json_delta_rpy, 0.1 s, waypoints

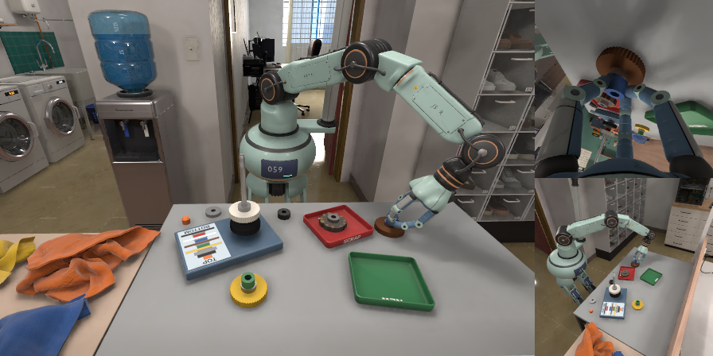R 456 284 44, -17 -50 -85, 97 -22 -6, 17, tips 0 -30 151, 6 6 146, -7 7 146. Base. Camera 1043 -61 480, -89 1 -46, 1 100 0

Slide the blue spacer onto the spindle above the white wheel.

{"arm": {"position": {"x": 0.0, "y": 0.0, "z": -0.2}, "rotation": {"roll": 0.1, "pitch": -0.4, "yaw": 0.0}, "grip": 0.01, "thumb": {"thumb_x": 0.0, "thumb_y": 15.8, "thumb_z": -5.0}, "index": {"index_x": -4.9, "index_y": -8.4, "index_z": -4.0}, "middle": {"middle_x": 4.5, "middle_y": -9.6, "middle_z": -4.0}}, "base": {"forward": 0.3, "left": 0.1, "turn_left": 0.0}}
